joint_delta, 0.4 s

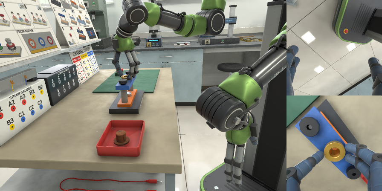R joints 5 9 97 -36 -90 -116, 539 -320 927, 0 2 -100, -27 96 2, 39, tips 0 -28 145, 12 29 147, -12 28 147. L joints -13 27 32 16 -114 25, 418 115 741, -30 7 -95, -94 -19 28, 126, tips 0 75 145, 12 -74 147, -12 -74 147. Torso joints 716. Base. Camera 884 341 1114, -50 -79 -36, -83 55 -5

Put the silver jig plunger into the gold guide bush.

R548498556515481432516t500492501i500507500m500509500 L500500501500500500500 B500500500
